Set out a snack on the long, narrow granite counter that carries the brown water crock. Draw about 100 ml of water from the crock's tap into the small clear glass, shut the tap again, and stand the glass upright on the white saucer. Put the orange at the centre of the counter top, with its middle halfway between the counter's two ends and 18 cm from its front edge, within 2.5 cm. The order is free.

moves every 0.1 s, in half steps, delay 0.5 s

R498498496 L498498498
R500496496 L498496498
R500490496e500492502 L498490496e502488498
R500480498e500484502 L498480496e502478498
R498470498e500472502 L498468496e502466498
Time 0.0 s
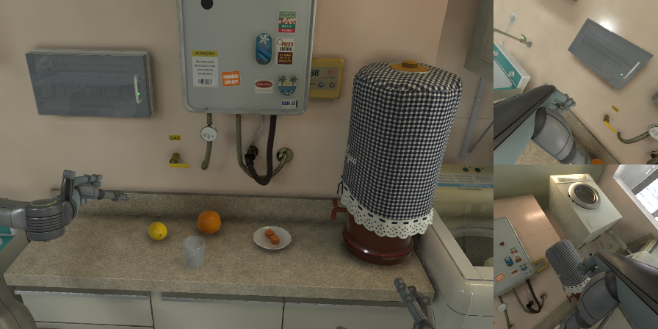C526 R557633386461515591582460542114t518487647i525624648m505625649r485625645l467623622e538714293 L409634490563534570574500433114t518513647i525376648m505376649r485375645l467377622e319637459

R498460496e500462502 L498458496e502456500
R498450496e500452502 L498448498e502448500
R498438496e500442502 L500438498e501440494
R500430496e500434504 L500430498e498434486
R500432498e500436504 L500434496e499436488
R500438496e500442502 L498438496e501438494
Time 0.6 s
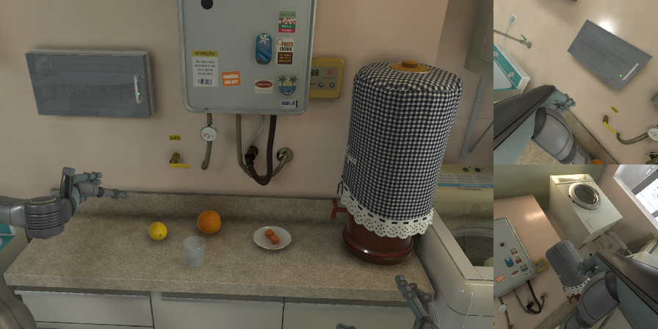C526 R557630386461515591582460542114t518487647i525624648m505625649r485625645l467623622e538710293 L409631490563534570574500433114t518513647i525376648m505376649r485375645l467377622e319633458

R498442496e500446502 L498442496e502442500
R498444496e500448500 L498442498e502442500
R498442496e500446502 L498442496e502442498
R498444496e500448502 L498444496e502442500
R498442496e500446502 L498442496e502440498
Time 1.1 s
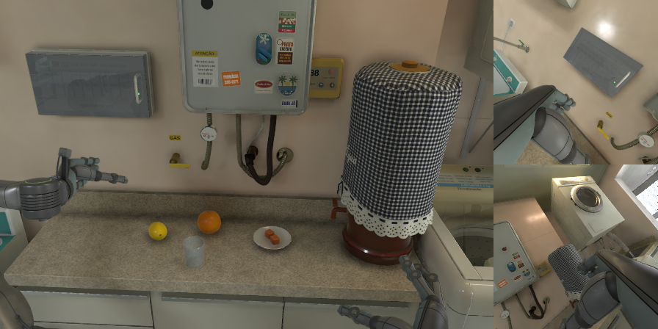C526 R557618386461515591582460542114t518487647i525624648m505625649r485625645l467623622e538697294 L409619490563534570574500433114t518513647i525376648m505376649r485375645l467377622e318621457

R498444498e500446502 L498444496e504442502
R498440498e500444502 L500440498e502440500
R498442498e500446502 L500442498e504440502
R500440496e500444502 L500440498e502440500
R500442496e500446500 L498442496e502442500
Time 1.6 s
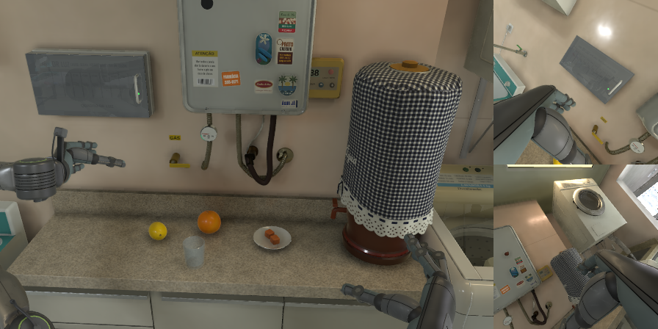C526 R557607386461515591582460542114t518487647i525624648m505625649r485625645l467623622e538686294 L409608490563534570574500433114t518513647i525376648m505376649r485375645l467377622e318610456

R500444496e500448500 L498444496e502442502
R498442496e500446502 L498442496e502442500
R498444496e500448502 L498444496e502442502
R498442496e500446502 L498442496e502440500
R498442496e500446502 L498442496e502440500
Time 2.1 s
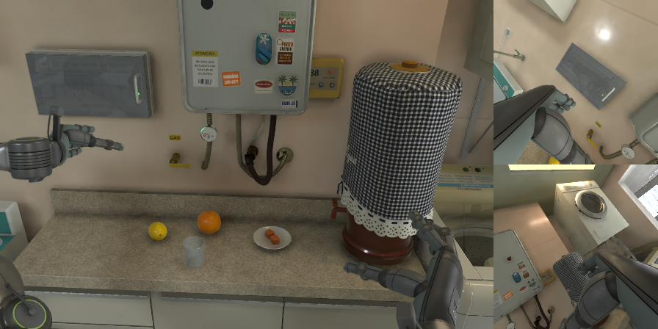C526 R557595386461515591582460542114t518487647i525624648m505625649r485625645l467623622e538675294 L409596490563534570574500433114t518513647i525376648m505376649r485375645l467377622e318599457

R498442496e500446502 L498442496e504440500
R498440496e500444502 L498440496e502440498
R500442496e500444502 L498442498e504440500
R500442496e500446502 L500442498e504440498
R500444496e500448502 L500444498e504442500
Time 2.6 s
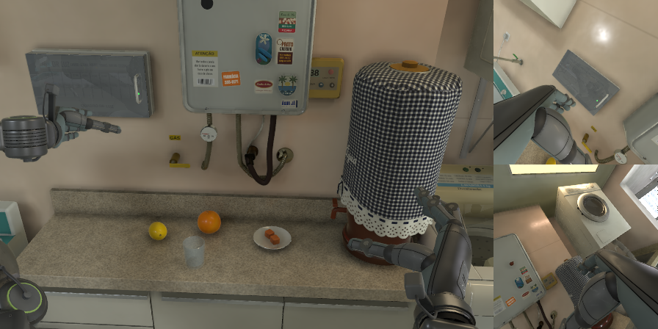C526 R557584386461515591582460542114t518487647i525624648m505625649r485625645l467623622e538664294 L409585490563534570574500433114t518513647i525376648m505376649r485375645l467377622e318587457

R498444496e500448502 L500444496e502442498
R498446496e500448502 L498444496e502444502
R498446496e500450502 L498446496e502444502
R498450496e498452502 L498450496e505446505
R498456498e498460500 L498456496e506450513
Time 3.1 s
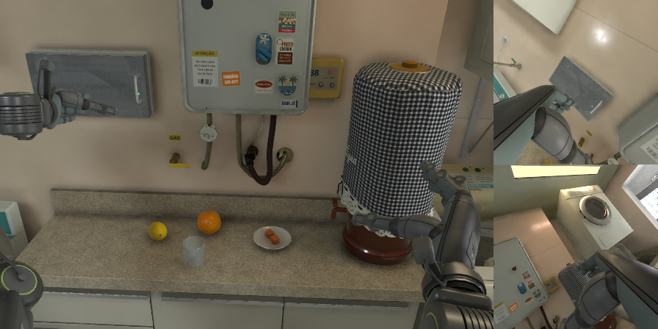C526 R557573386461515591582460542114t518487647i525624648m505625649r485625645l467623622e538652294 L409574490563534570574500433114t518513647i525376648m505376649r485375645l467377622e318576457

R498466496 L498466496e505462511
R500478496 L498478496e505474507
R500490496
hold
hold
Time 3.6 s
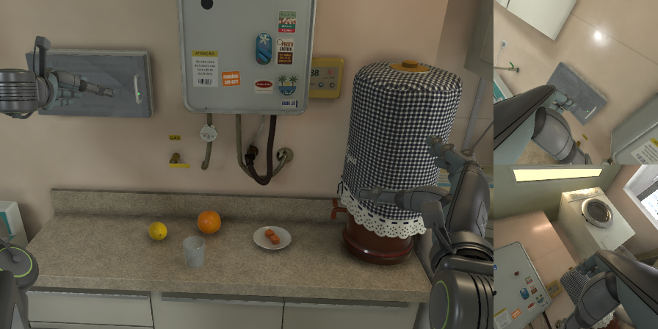C526 R557562386461515591582460542114t518487647i525624648m505625649r485625645l467623622e538642293 L409564490563534570574500433114t518513647i525376648m505376649r485375645l467377622e319566457

hold
hold
Li501500500r500508501l500501501
Li502500500m501500500r500538497l502521507
Li503500500m502500500r502571468l506557500
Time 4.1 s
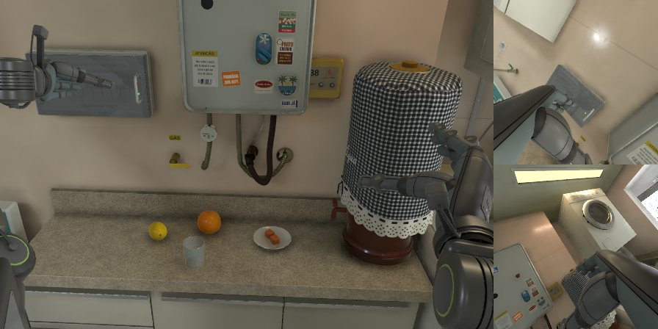C526 R557559386461515591582460542114t518487647i525624648m505625649r485625645l467623622e538640293 L409560490563534570574500433114t518513647i525376648m505376649r485375645l467377622e319563459

Lm502500500r503562443l508572468
Lm502500500r502532442l505548446
Lr501506467l502515455
Ll501500482
Ll501500497
L500500498498500498500t500497501i500505501m500503500l501500495
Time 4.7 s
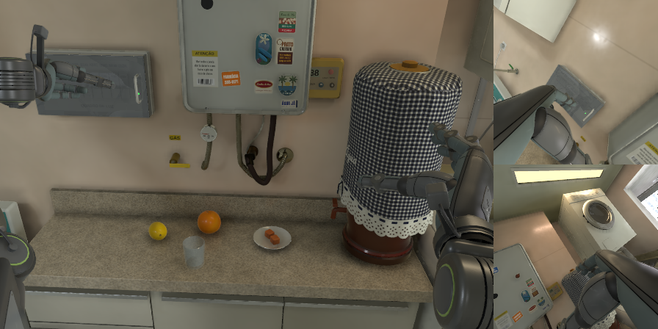C526 R557559386461515591582460542114t518487647i525624648m505625649r485625645l467623622e538640293 L409560490563534570574500433114t518513647i528376649m507376649r487446612l472438619e319563459

L502504502495498495500t500494501i500509501m500507500r500500499
L505514505487494490500t500491501i500511500m500509500
L509526511478488485500t500490500i500510500m500510500
L514536512469484480500t500490500i500510500m500510500
L518542514465480476500t500490500i500505500m500511500
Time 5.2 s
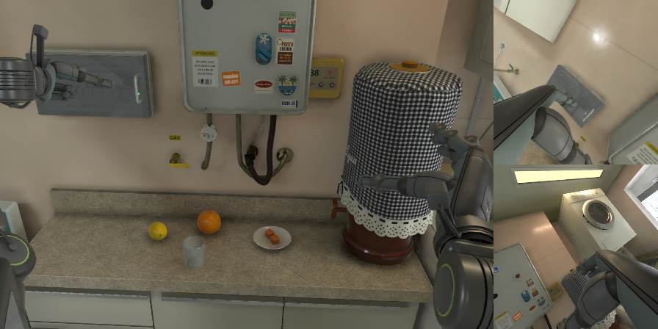C526 R557559386461515591582460542114t518487647i525624648m505625649r485625645l467623622e538640293 L409560490563534570574500433114t518512647i528378649m508376649r488452579l475454574e319563459

L518544514463478474500t500495500i500504500m500505500
L518546512462476472500t500496500i500503500m500505500
L520546512462476472500t500499500i500501500m500501500
L521546510462476472500t500489500i500505500m500506499r500499498l500500498
L523544507463474474500t500499500i500501500m500501500r500499500l501500500
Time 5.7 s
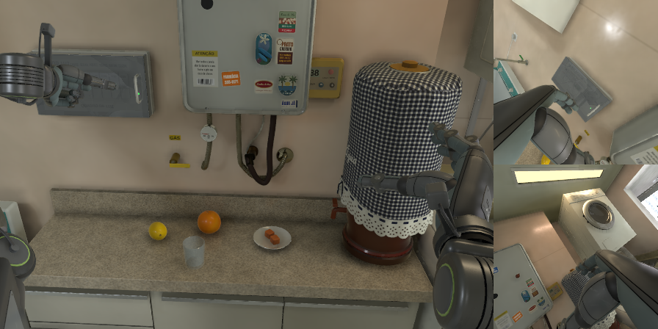C526 R557559386461515591582460542114t518487647i525624648m505625649r485625645l467623622e538640293 L412566493562538569578482441085t518497648i528394649m508392649r488452579l475453571e322560458

L525544505463474474500t500496500i500502500m500503500l501500500
L527544503463474474500t500503500i500499500m500499501r500500501l500500501
L530542500463476474500i500499500m500499500
L534542500463476474500
L536542500463476474500
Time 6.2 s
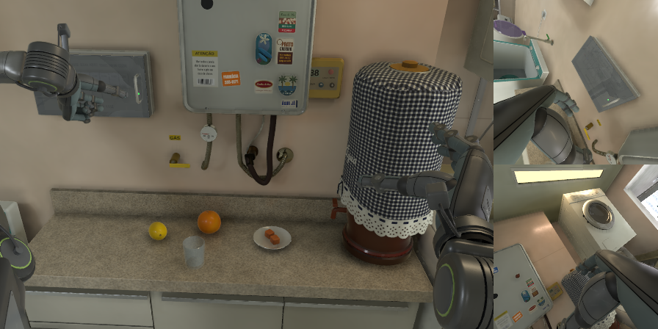C526 R557559386461515591582460542114t518487647i525624648m505625649r485625645l467623622e538640293 L416576496558544569580453463071t518488648i528399649m508399649r488452577l475453570e328556458

L540540499464476472500
L542540497464474472500
L544540495463474474500
L546538495463474474500
L548538494463474474500
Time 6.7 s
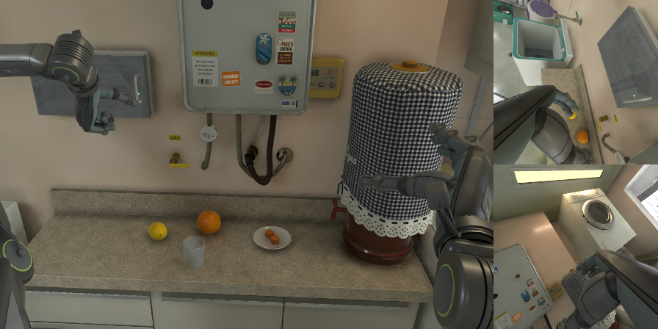C526 R557559386461515591582460542114t518487647i525624648m505625649r485625645l467623622e538640293 L423586496554552566574433492075t518491648i528398649m508397649r488452578l474453571e334552459

L552538494465474474500
L554538494463474474500
L556536495465474474500
L556536495465474474500
L558536497465472474500
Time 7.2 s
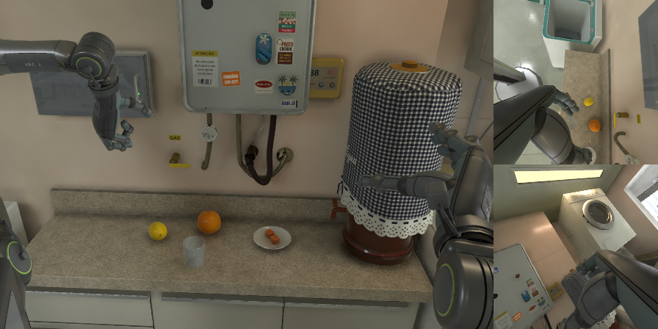C526 R557559386461515591582460542114t518487647i525624648m505625649r485625645l467623622e538640293 L432595496552559562559423523075t518491648i528398649m508397649r488452578l474453571e341550461

L558536497465472474500
L560536499465472474500
L562536499467472474500
L564538500467472474500
L564538498467470474500
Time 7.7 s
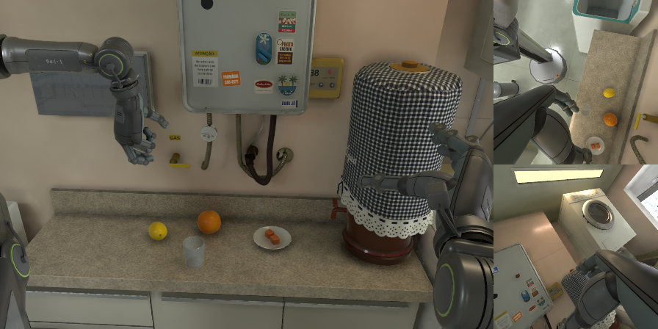C526 R557559386461515591582460542114t518487647i525624648m505625649r485625645l467623622e538640293 L443603496551565557538424552075t518491648i528398649m508397649r488452578l474453571e348549464

L564540498465472474500
L564540496464472472500
L562540497464472472500
L562540495466472472500
L560540495466472472500
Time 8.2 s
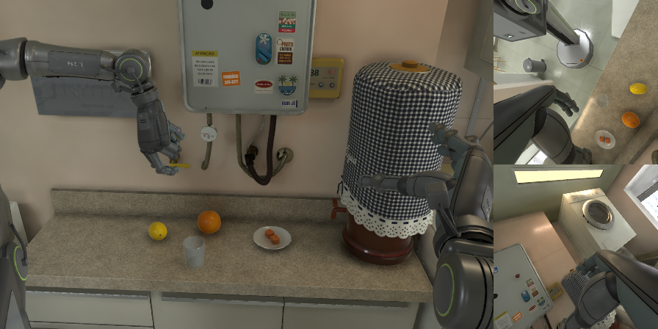C526 R557559386461515591582460542114t518487647i525624648m505625649r485625645l467623622e538640293 L457611496551569552512435575075t518491648i528398649m508397649r488452578l474453571e355549467

L556540493466472472500
L552542496468472472500
L544542501468470472500
L539544503470468471500
L529546509471466473500
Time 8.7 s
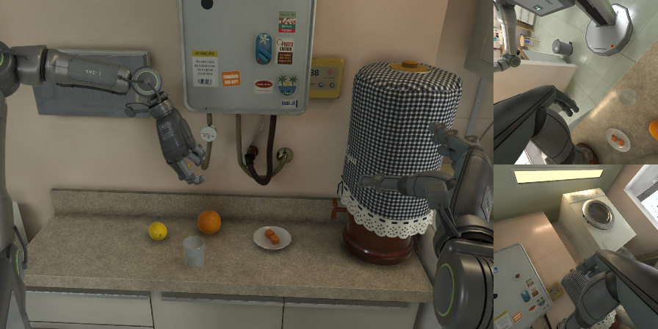C526 R557559386461515591582460542114t518487647i525624648m505625649r485625645l467623622e538640293 L470620495553571545485456588075t518491648i528398649m508397649r488452578l474453571e362551471

L521550510473464473500
L511550511473464475500
L503552510473464475500
L495550509473464475500
L491546507473464475500
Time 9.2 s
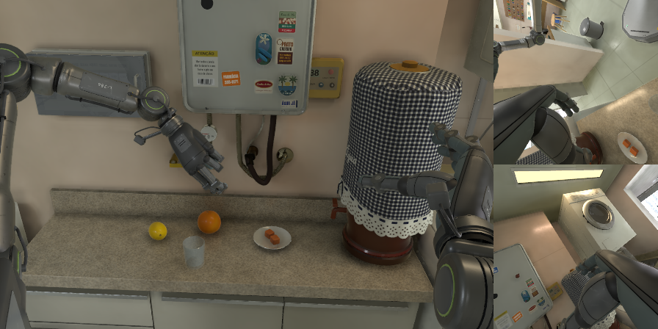C526 R557559386461515591582460542114t518487647i525624648m505625649r485625645l467623622e538640293 L480629496557571542458481589075t518491648i528398649m508397649r488452578l474453571e364556477

L489538505475466477500
L488526503481472480500
L490516499486478484500
L490510497488484485500
L490508497488484487500
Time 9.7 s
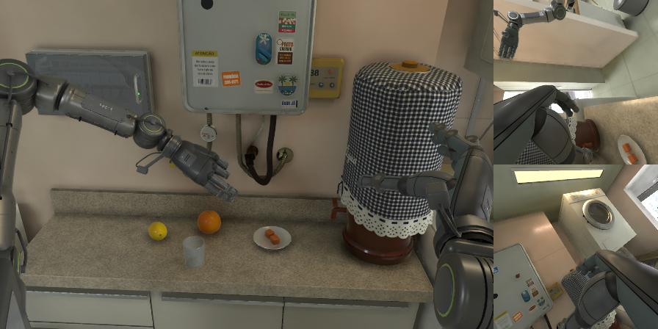C526 R557559386461515591582460542114t518487647i525624648m505625649r485625645l467623622e538640293 L483640499558569543436506576075t518491648i528398649m508397649r488452578l474453571e360568487

L488510501484480484500e467576530
L486512504481472478500
L487514506475466477500
L485514510475464475500
L487514512473462477500e474626531
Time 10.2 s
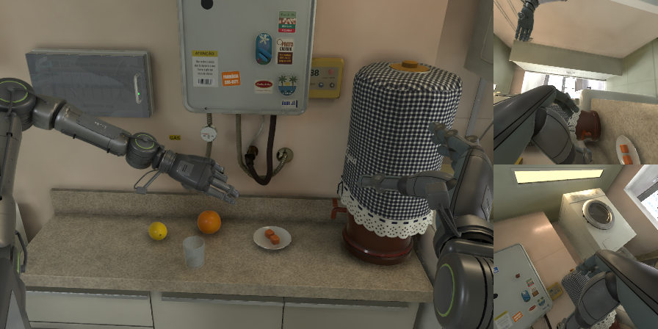C526 R557559386461515591582460542114t518487647i525624648m505625649r485625645l467623622e538640293 L482645500559567545426523563075t518491648i528398649m508397649r488452578l474453571e354580493

L489514511473462479500e485638528
L493518513472460483500
L500520516470460485500
L508522519470460487500
L517520522470460487500
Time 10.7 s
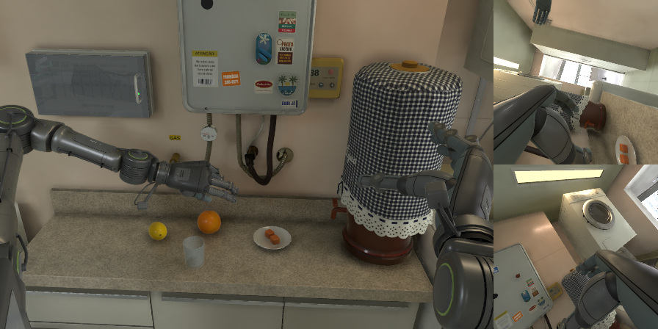C526 R557559386461515591582460542114t518487647i525624648m505625649r485625645l467623622e538639293 L481648502559566547419543540075t518491648i528398649m508397649r488452578l474453571e346603500

L527516523471460489500
L537512524471460489500
L545508523471460489500
L553504524469460490500
L559500521469460492500
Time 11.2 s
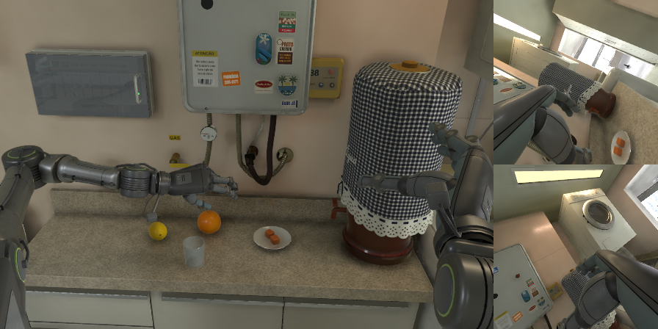C526 R557559386461515591582460542114t518487647i525624648m505625649r485625645l467623622e538640293 L482652507553570549418557506075t518491648i528398649m508397649r488452578l474453571e349635504

L563496521469458492500
L565492518469458494500
L564490516471458493500
L564490514471458493500
L562490515471456493500
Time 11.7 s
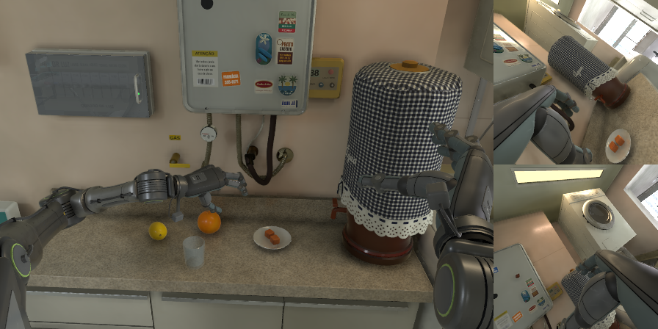C526 R557559386461515591582460542114t518487647i525624648m505625649r485625645l467623622e538640293 L491655512544577546425560471075t518491648i528398649m508397649r488452578l474453571e372665503

L560494513471456495500
L556500513471456495500
L552510512471456495500
L550520514473456495500
L546532517473454495500
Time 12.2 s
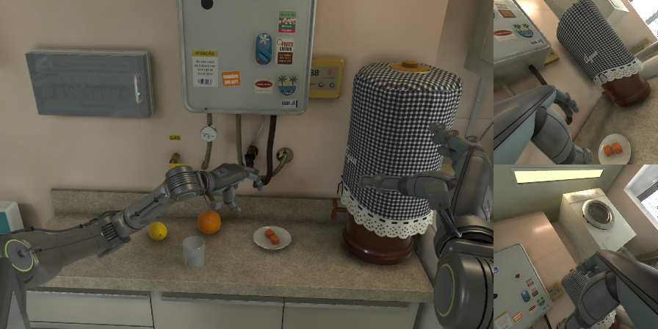C526 R557559386461515591582460542114t518487647i525624648m505625649r485625645l467623622e538640293 L503655515536585539441553439075t518491648i528398649m508397649r488452578l474453571e405679494

L543544519475454495500
L539558522475454493500
L535570524477454493500
L529582525479452492500
L525586525483454494500
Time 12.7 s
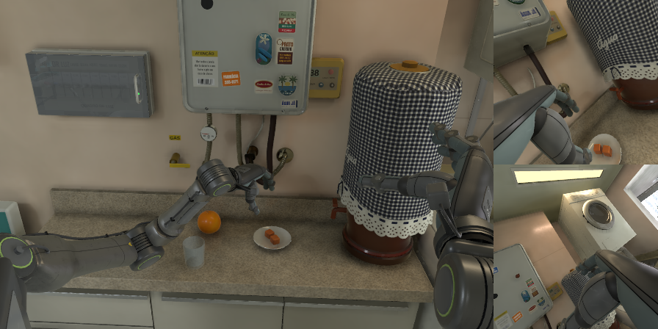C526 R557559386461515591582460542114t518487647i525624648m505625649r485625645l467623622e538640293 L514658518528591530464539415075t518491648i528398649m508397649r488452578l474453571e429680484

L517576520487460495500
L512558515492470497500
L505534507
hold
hold
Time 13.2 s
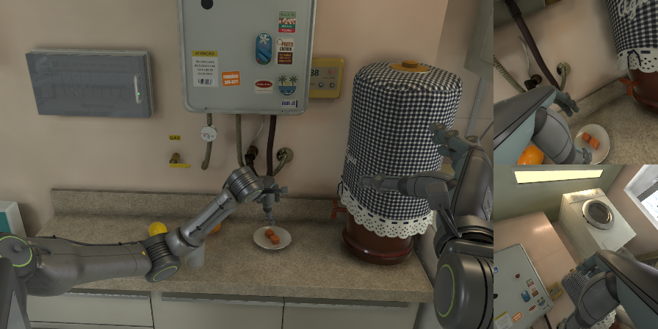C526 R557559386461515591582460542114t518487647i525624648m505625649r485625645l467623622e538640293 L522672522524595522495524403075t518491648i528398649m508397649r488452578l474453571e441682474

hold
hold
hold
hold
L496496498
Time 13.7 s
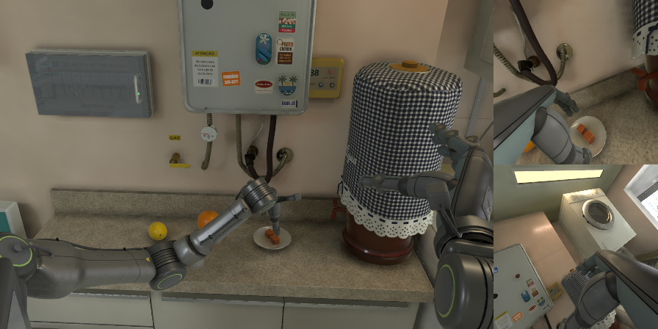C526 R557559386461515591582460542114t518487647i525624648m505625649r485625645l467623622e538639293 L523681524522595521508520402075t518491648i528398649m508397649r488452578l474453571e443683471

L496494497
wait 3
L498502504498494498500
L497510510497490494500
L495524523493480489500
L494536533490470485500
L493544541488464483500
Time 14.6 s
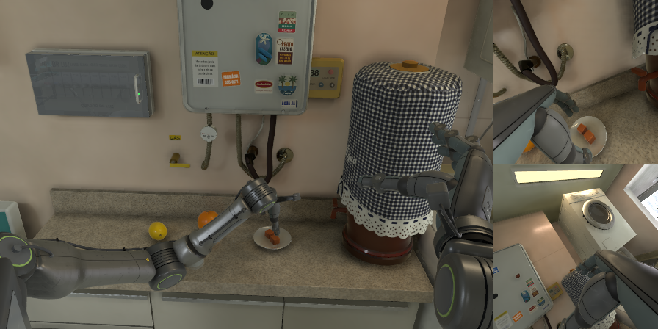C526 R557559386461515591582460542114t518487647i525624648m505625649r485625645l467623622e538640293 L523680524522595521508520402075t518491648i528398649m508397649r488452578l474453571e443683471

L493548545486460482500
L494550547485460480500
L495552545486460482500
L496556535490468485500
L497558523493478489500t500499500i500501500m500502500
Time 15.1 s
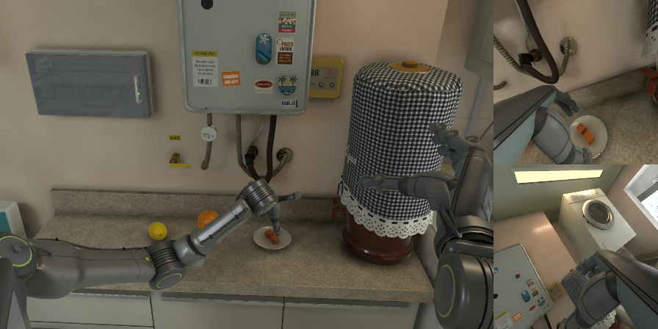C526 R557559385461515591582460542114t518487647i525624648m505625649r485625645l467623622e538640293 L523685528525595520521515403075t518491648i528398649m508397649r488452578l474453571e443683472

L497554510t500496500i500504500m500505500
L496542502t500492500i500508500m500508500
L498526500t500490500i500510500m500510500
L498512498t500489500i500511500m500510500
Lt500497500i500505500m500505500
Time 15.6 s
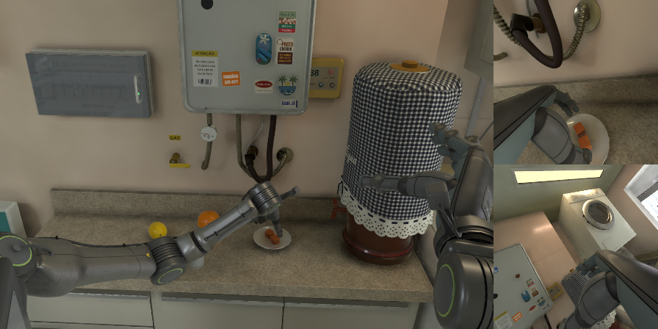C526 R557559386461515591582460542114t518487647i525624648m505625649r485625645l467623622e538640293 L522696537532593519546502411075t518491648i528398649m508397649r488452578l474453571e443681473

L498500498500498500500t500497500i500504500m500503500
Lt500498499i500502499m500500499
Lt500496499i500502499m500501499r500500497l501500497
Lt500494499i500504499m500503499r500500496
Lm500503500l501499497
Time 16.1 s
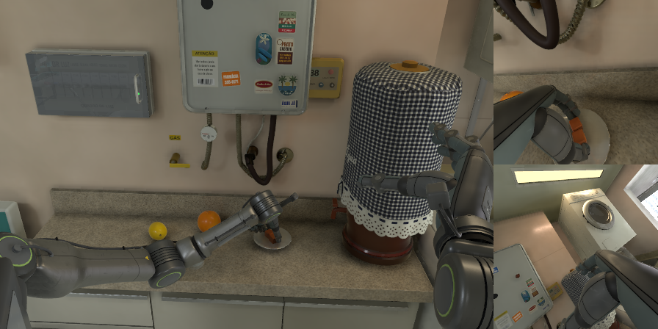C526 R557559386461515591582460542114t518487647i525624648m505625649r485625645l467623622e538639293 L522703538533593519549500413052t518480648i528410650m508410649r488452578l474453571e442683472

Lt500496500r500500497l501500497
L500496498t500496500r500500497l500500497
L502496500t500495500m500502500r500499497l500500497
L508496501m500502500r500499498l500499498
L515496504i499503500m500503500r500499498
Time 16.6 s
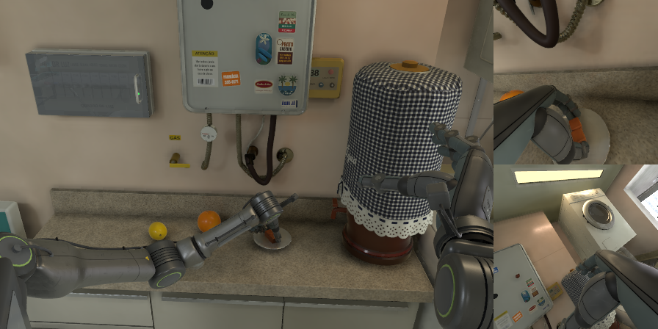C526 R557559386461515591582460542114t518487647i525624648m505625649r485625645l467623622e538640293 L522703538533593519550500413049t518479648i528411649m508412648r488452575l475453568e443683472

L519496506t500495499r500499499
L521496508
L517496506t500498500i501500500m500499500r500503505l501503504
L513494505t500497500
L508494503t500502500i500495500m500495500
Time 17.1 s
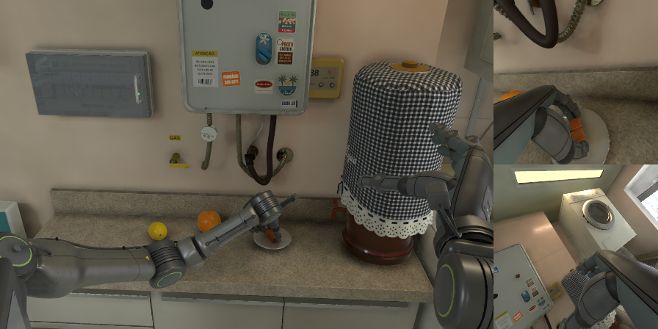C526 R557559386461515591582460542114t518487647i525624648m505625649r485625645l467623622e538640293 L523703538533593519550500413048t518478648i528412649m508413649r488451571l474452564e444682472

Lt500505500i500492500m500492500r500500502l500500502
Lt500506500i499492500m500492500r500499502
L498496498t500504500i500497500m500497500
Lt500501500i500501500r500499502l500499501
Lm500502500l500499501
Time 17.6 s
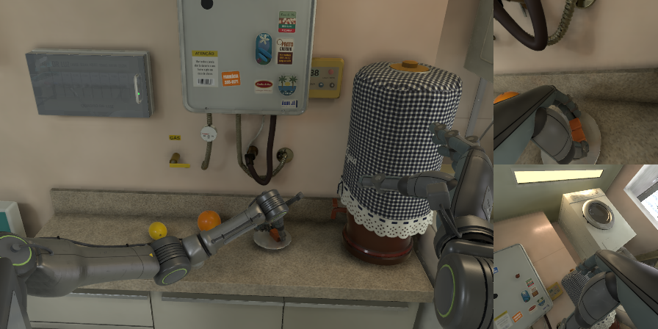C526 R557559386461515591582460542114t518487647i525624648m505625649r485625645l467623622e538640293 L527703540532593519550500413049t518478648i529411649m508411649r489454575l475455568e447678471

L498496498m500501500l500499501
Ll500500501
hold
hold
L498494498
hold
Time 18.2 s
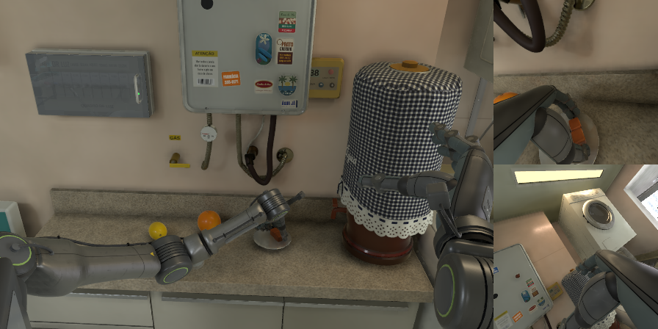C526 R557559386461515591582460542114t518487647i525624648m505625649r485625645l467623622e538639293 L527703540533593519549500413060t518483648i528405649m508405649r489452578l474454571e448678471

L498490496
L498482496
L493468495
L485448492502502498500
L472432487502504496500t500502500i500498500m500498500
L451434480503508492500t500505500i500495500m500495500
L430446472503512490500t500509500i500492500m500492500
L409460465504516485500t500510500i500490500m500490500
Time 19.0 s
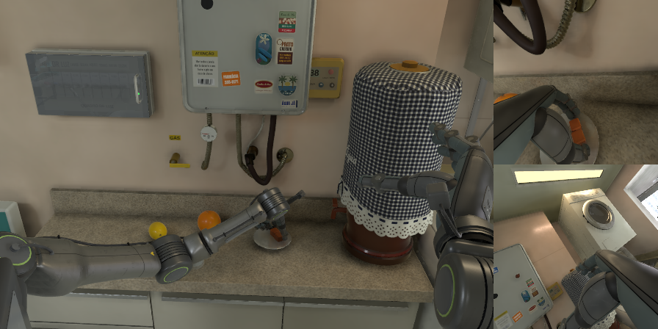C526 R557559386461515591582460542114t518487647i525624648m505625649r485625645l467623622e538639293 L527701540533593519549500413060t518483648i528405649m508405649r489452578l474454571e448677472

L397466460504518481500t500511500i500489500m500489500
L384470455506520479500
L377472450505522477500
L371474447505524477500
L368478443505526477500
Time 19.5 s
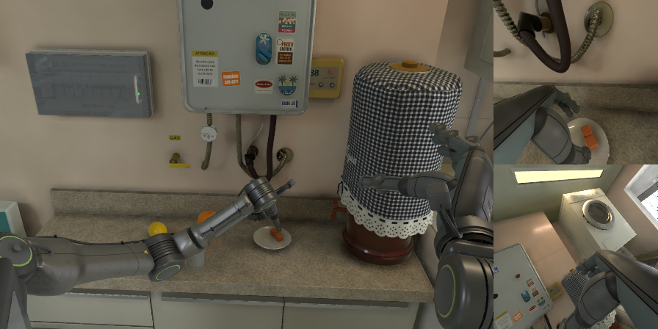C526 R557559385461515591582460542114t518487647i525624648m505625649r485625645l467623622e538639293 L518689536539590519545500411077t518492648i528397649m508397649r489452578l474454571e437682477

L368482439505526477500
L372488437505526477500
L378492436506524479500
L388496439504522481500
L396498442502520482500
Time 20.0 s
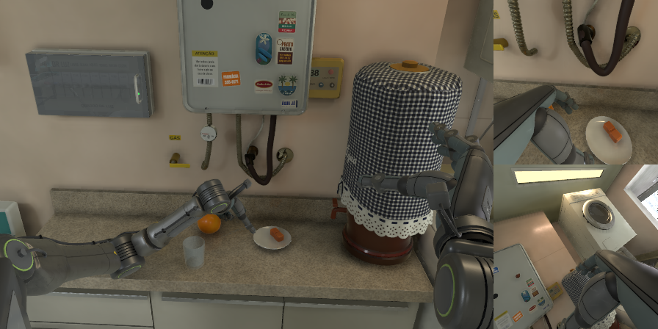C526 R557559386461515591582460542114t518487647i525624648m505625649r485625645l467623622e538640293 L495683527555582517531498405092t518499648i528390649m508389649r489452578l474454571e403688489

L407500447502518484500
L413500450502518486500
L422502455503516488500
L437500461501514490500
L452502469501510492500
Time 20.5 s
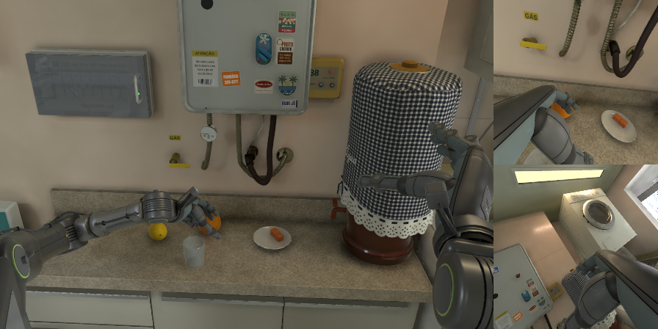C526 R557559386461515591582460542114t518487647i525624648m505625649r485625645l467623622e538640293 L472682516569572511516500401092t518499648i528390649m508389649r489452578l474454571e360673498

L471500479
L485500490500504498500
hold
hold
L498496496
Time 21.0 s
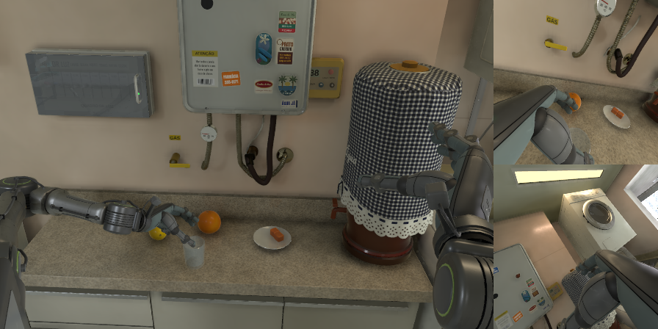C526 R557559386461515591582460542114t518487647i525624648m505625649r485625645l467623622e538640293 L458682508576565505507501400092t518499648i528390649m508389649r489452578l474454571e336643499

L498496496
L498500496
L498508498t500495500i500503500m500503500r500500499l501499499
L500522500t500499500i500501500m500501500r499500500l501500500
L502538500t500497500i500502500m500502500
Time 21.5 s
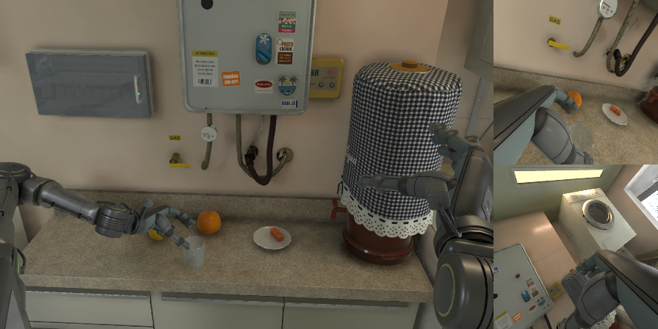C526 R557559386461515591582460542114t518487647i525624648m505625649r485625645l467623622e538640293 L456682506577564504505500400092t518499648i528390649m508389649r489452578l474454571e335638499

L506550499t500492500i500504500m500505499r500499498l500500499
L512554499t500498500i500502500m500502500r500499500l500500501
L514550498t500496500i500503500m500503500l500499500
L514540498t500501500i500501500r500500501l500500501
L512528499t500496500i500504500m500505500
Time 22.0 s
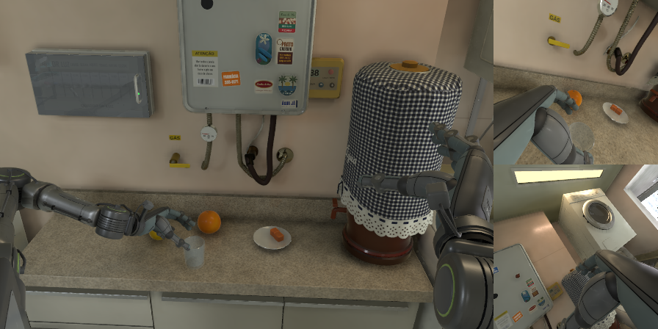C526 R557559386461515591582460542114t518487647i525624648m505625649r485625645l467623622e538640293 L456685506576564504505500400088t518497648i528391649m508391649r488453578l475454570e334645498

L506514497t500493500i500507500m500507500
R498498496 Lt500490500i500510500m500510500
Lt500490500i500511500m500511500
Lt500497500i500505500m500505500
Lt500501500i500501500m499500500
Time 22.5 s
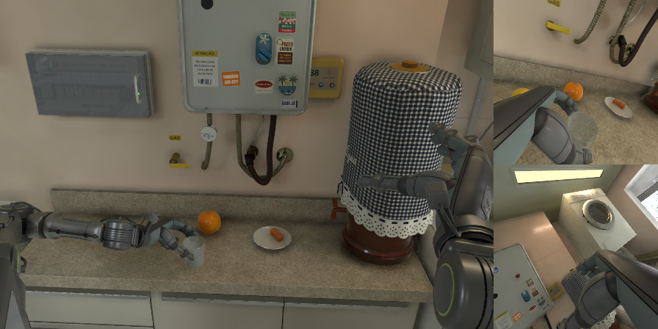C526 R557559386461515591582460542114t518487647i525624648m505625649r485625645l467623622e538640293 L459695507576564504505500400078t518492648i528396649m508396649r488452578l474454571e335669491

Lt500494499i499502499m500502499r500500499l501500499
Lt501487499i499505500m500505499r500500496l501500497
Lt501484498i499507500m500507499
Lr500500496l501499497
Lt501484498i500510499m500509498r500500497l501499497
Lm500510498r500500497l501499497
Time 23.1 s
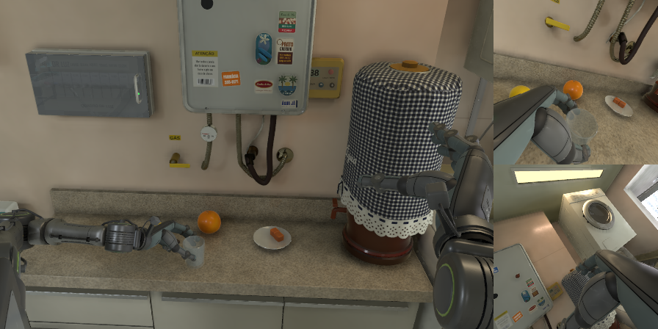C526 R557559386461515591582460542114t518487647i525624648m505625649r485625645l467623622e538640293 L459696507576564504505500400060t518484648i528405649m507406649r488452578l475454571e335671491

Lr500499497l500500497
Li499509499r500499497l500500497
hold
Lt501483498r499499497l500499498
L500496498
